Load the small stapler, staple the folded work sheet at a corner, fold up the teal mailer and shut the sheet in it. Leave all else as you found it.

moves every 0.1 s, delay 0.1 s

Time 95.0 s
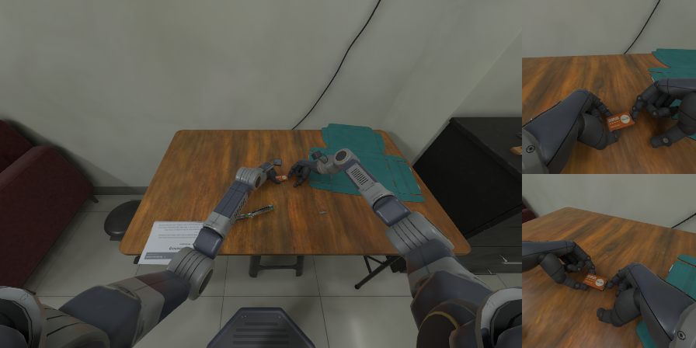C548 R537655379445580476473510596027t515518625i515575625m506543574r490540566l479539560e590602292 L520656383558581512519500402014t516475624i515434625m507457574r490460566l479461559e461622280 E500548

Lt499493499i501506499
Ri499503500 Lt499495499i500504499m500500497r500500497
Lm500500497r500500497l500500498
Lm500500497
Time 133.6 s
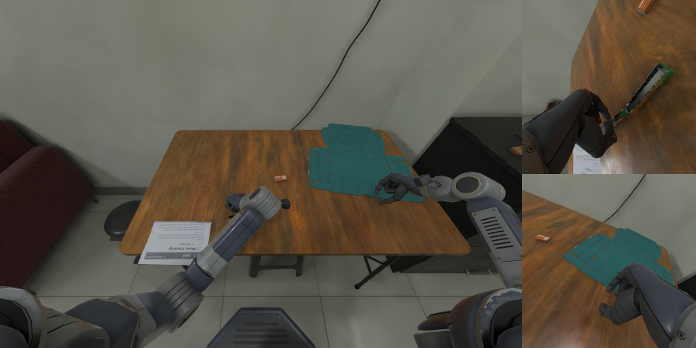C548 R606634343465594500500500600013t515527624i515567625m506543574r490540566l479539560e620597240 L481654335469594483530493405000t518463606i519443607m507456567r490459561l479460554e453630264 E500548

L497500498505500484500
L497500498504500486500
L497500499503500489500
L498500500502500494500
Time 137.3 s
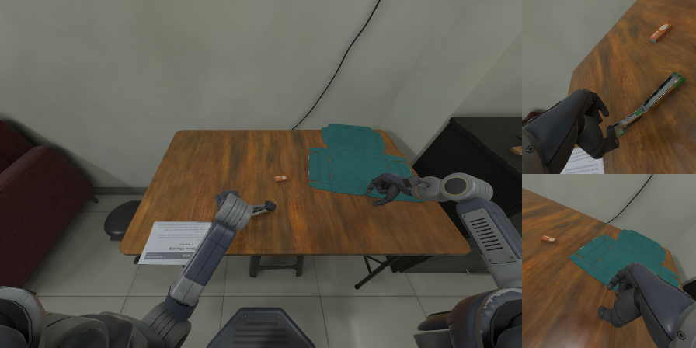C548 R598635343467594500498500600023t515521624i515573625m506543574r490540566l479539560e619598240 L477646335486599503517505402009t518470606i518436608m507456574r490460566l478461559e449633250 E500548

R462503500500496499500 L492500496508515495500
R461503500500497499500 L492500496509515495500
R461503499500497499500e497503510 L492501496509515494500
R461503499500496499500e497502512 L491501496509515494500
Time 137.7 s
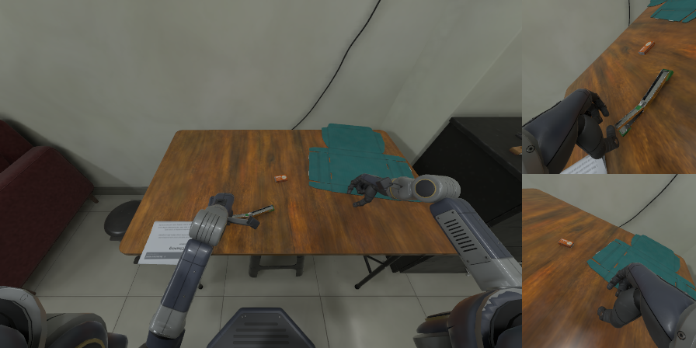C548 R579636344468595498492500600023t515520624i515573625m506543574r490540566l479539560e618600245 L474646333498598519492519402009t518470606i518436608m507456574r490460566l478461559e449633229 E500548

R462503500500496499500e496504514 L491500496509516494500
R461503500500497499500e495506515 L491500496508516494500
R461503500501497499500e494506516 L492501497508515494500
R461503500501496499500e493505518 L492501497509515494500
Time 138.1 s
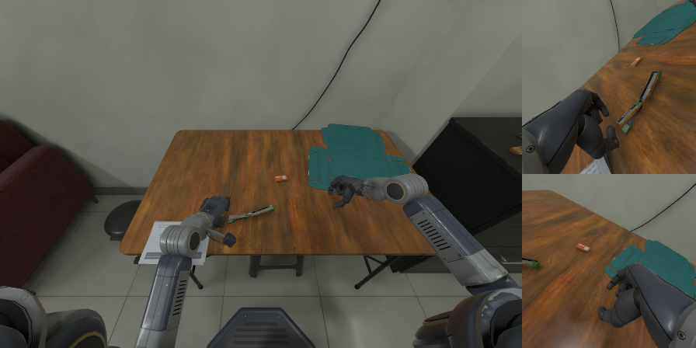C548 R562638344470595496487500599023t515520624i515573625m506543574r490540566l479539560e616603251 L471647333513595530472532410009t518470606i518436608m507456574r490460566l478461559e452631221 E500548

R462504500500496499500e492505520 L492500496509516494500
R462504500500497499500e491505521 L492500496508516494500
R462503500500497499500 L492501497509516494500
R462503500500497499500 L492501497509516494500
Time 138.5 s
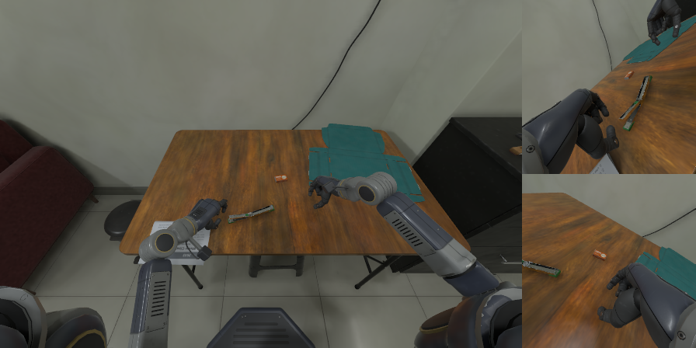C548 R545640344472596495481500598023t515520624i515573625m506543574r490540566l479539560e612605261 L468647332529588537456546423009t518470606i518436608m507456574r490460566l478461559e454631222 E500548

R461503499501497499500 L492500498509515494500
R461503499501497499500 L492500498509515494500
R462503500500496499500e485502524 L492500497508516494500
R464503500500496499500e485500524 L492500497508515495500
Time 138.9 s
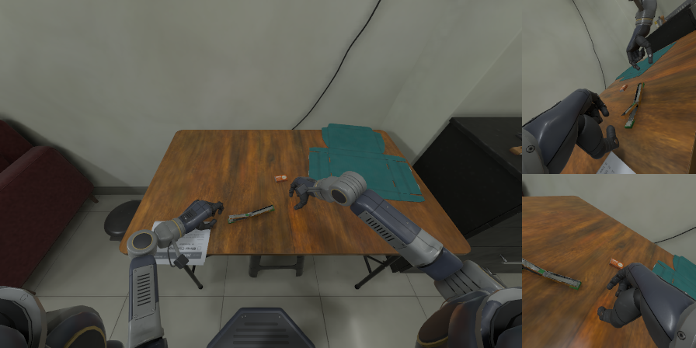C548 R531641344473596494477500597023t515520624i515573625m506543574r490540566l479539560e606607268 L466647331543581540446559440009t518470606i518436608m507456574r490460566l478461559e454633227 E500548

R467503500e485501521 L493501498508514495500
R472502499501498500500 L494501498506512496500
R478502499501498500500 L495500498504509497500
R488501499500499500500 L498499499502505498500
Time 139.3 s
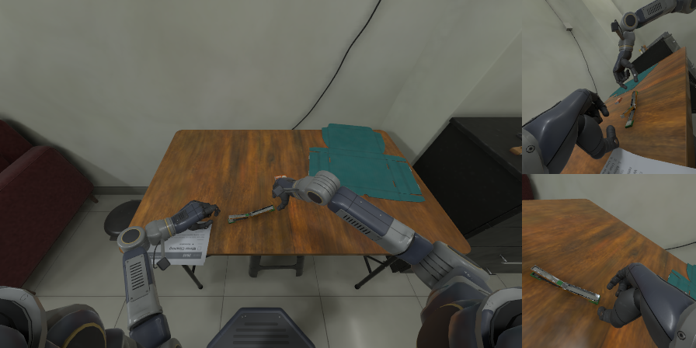C548 R516643344475597493473500596023t515520624i515574625m506543574r490540566l479539560e600607277 L463647330558572538440569459009t518470606i518436608m507456574r490460566l478461559e453634237 E500548

L500499499
hold
hold
hold
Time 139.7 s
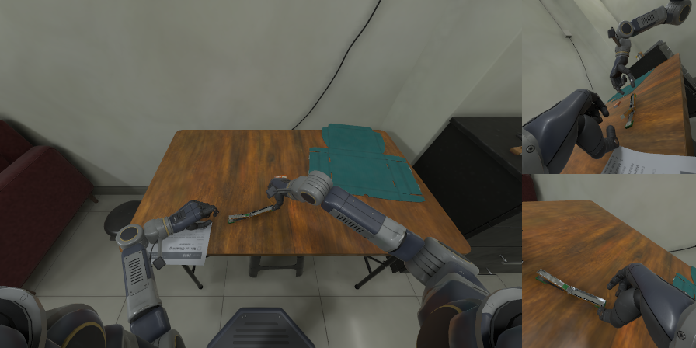C548 R513643344475597493472500596023t515520624i515573625m506543574r490540566l479539560e598607279 L463647330561571537440571463009t518470606i518436608m507456574r490460566l478461559e452634240 E500548

hold
hold
R501499500 L501500500
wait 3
Lt504499501i500497501m499500501
Lt525486503i498480509m499498517r500501505l500500502
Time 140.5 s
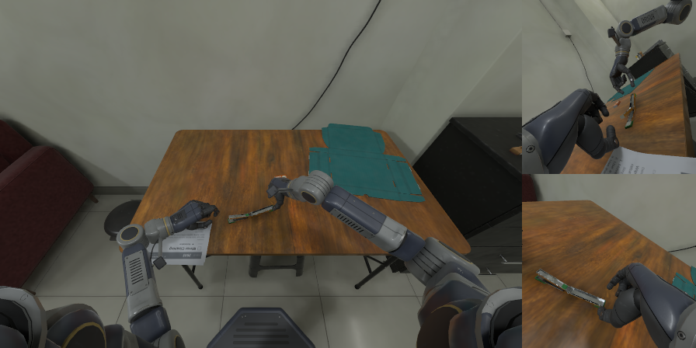C548 R513643345475597493472500596023t515520624i515573625m506543574r490540566l479539560e598607279 L463647330560571537440571463009t518470606i518436608m507456574r490460566l478461559e452634240 E500548

Lt542469495i498453508m497473544r498491534l500501514
Lt543452482i506433492m497421544r494449554l493478540
Lt522445470i509447484m499401515r493405532l483435537
Lt499454470m501418482r494411501l479422513
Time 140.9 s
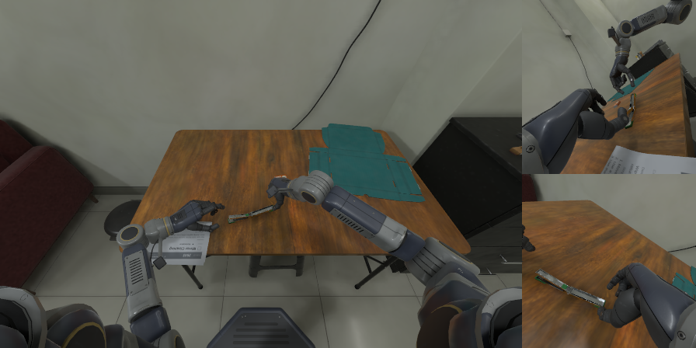C548 R513643345475597493472500596023t515520624i515573625m506543574r490540566l479539560e598607279 L463647330560571537440571463019t559443604i516389617m503429620r488451602l479461577e452634240 E500548

Lt490472480i505491492r499449482l487443490
Lt495490491i502500501m501489490r500486490l497478488
Lt497506505i495521517m499520514r501506504l501496497
Lt493522513i491554528m499569520r502546516l503521511
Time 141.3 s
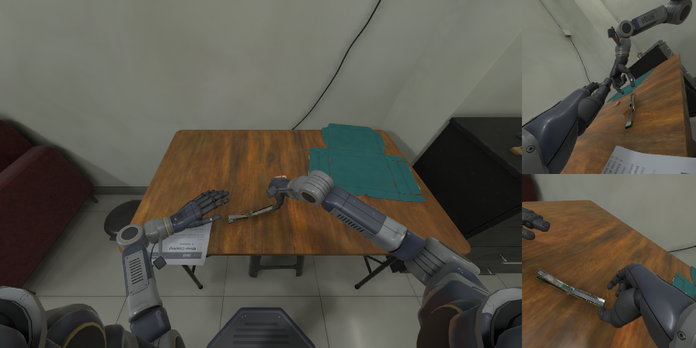C548 R513643345475597493472500596023t515520624i515573625m506543574r490540566l479539560e598607279 L463647330560571537440571463029t561398574i525361601m504348603r483362605l460384592e452634240 E500548

Lt481536514i493579521m501599489r505587495l510558508
Lt470544502i497570506m503581459r506584458l516573479
Lt472536495m503539456r506549451l514553460
Lt481523495i501516496l510520462
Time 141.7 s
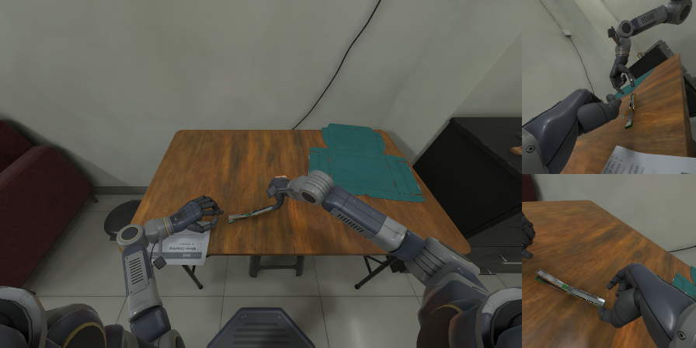C548 R513643345475597493472500596023t515520624i515573625m506543574r490540566l479539560e598607279 L463647330560571537440571463000t537438586i516444627m506453591r489457588l471454588e452634240 E500548

Lt490511496m500502493r500501491
Lt495503497i500499500m500500495r500500494l500500494
R500503498 L505503501t497502498i500501500r500499495l500500498
R500508498500501500500 L512508504501501500500i500501500
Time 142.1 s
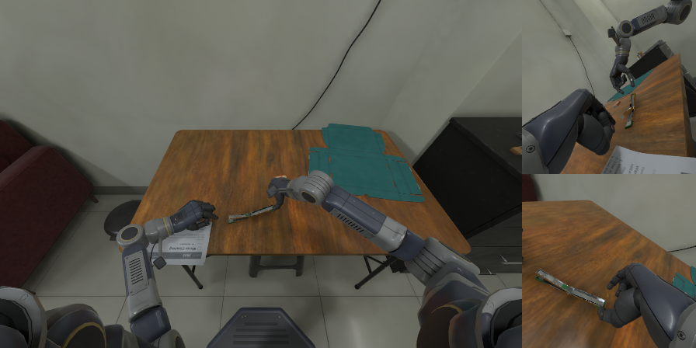C548 R513643345475597493472500596023t515520624i515574625m506543574r490540566l479539560e598608279 L463647330560571537440571463000t522455581i517451625m506456576r490460568l478461560e452634240 E500548

R500511498500502500500 L517511505500502500500
R500511498 L517511505500502500500
R500510498500501500500 L514509504
R500508499 L510507503
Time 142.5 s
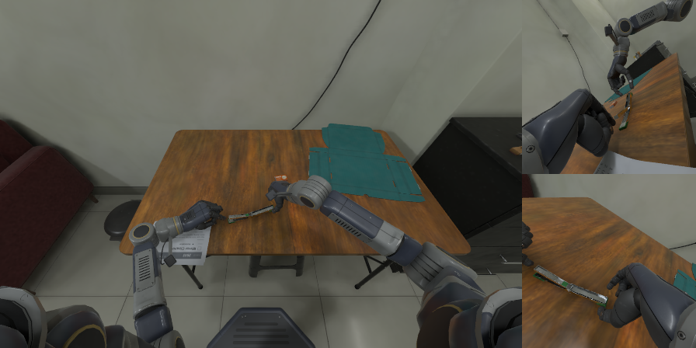C548 R513648344475596493474500596023t515520624i515574625m506543574r490540566l479539560e597610277 L469651332561571535439571465000t521456581i517452625m506456575r490459566l478461560e452634240 E500548

R500506499 L506506501
R500505499 L504506500
R500505499 L503506500
R500506499 L501506500
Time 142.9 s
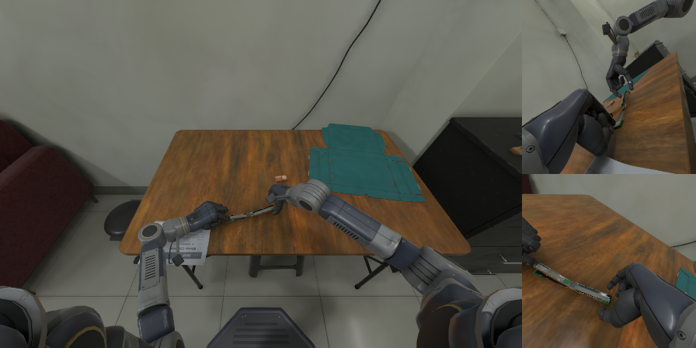C548 R513651344475596493474500597023t515520624i515573625m506543574r490540566l479539560e597611275 L473655334561571535439571465000t521456581i517452624m506456575r490459566l478461560e452634239 E500548

R500505499 L500505499
hold
R500500500
hold
